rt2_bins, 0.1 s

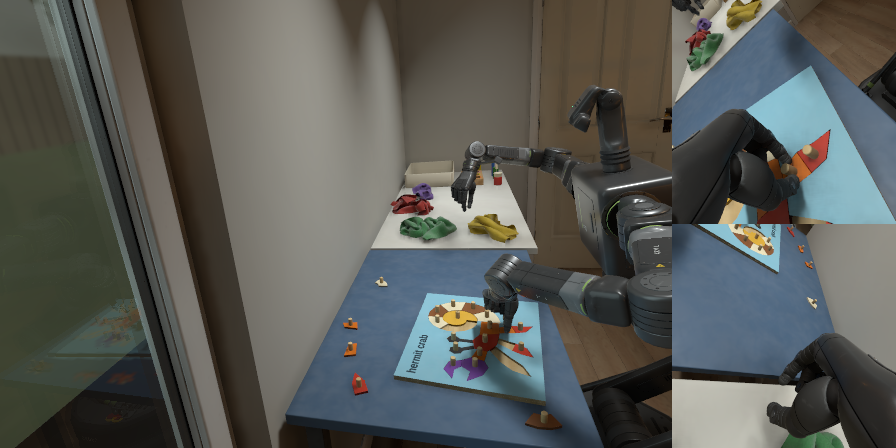R 419 -421 154, 0 0 -100, 46 89 1, 12, tips 15 28 124, 15 66 126, 6 43 74, -10 40 66, -22 40 59. L 336 216 28, 0 -2 -100, -1 100 -2, 5, tips 15 -32 124, 16 -60 126, 7 -45 63, -10 -42 56, -22 -41 51. Base. Camera 441 1207 639, 29 -91 -30, -96 -27 -11

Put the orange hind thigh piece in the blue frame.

0 128 128 128 128 128 128 224 128 128 128 128 128 128 128 128 128 128 128 128 128 128 128 128 128 132 128 128 128 218 128 128 128 128 128 128 128 129 132 128 129 129 128 129 129 128 128 128
